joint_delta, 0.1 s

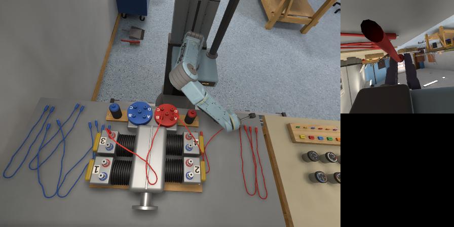R joints 17 69 59 101 -21 45 76, 488 299 65, -37 65 -66, -87 -49 0, 13. Torso joints 575. Base. Camera 901 -174 883, -47 7 -88, -4 99 10

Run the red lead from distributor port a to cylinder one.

R502419511505475544519487 B500500500
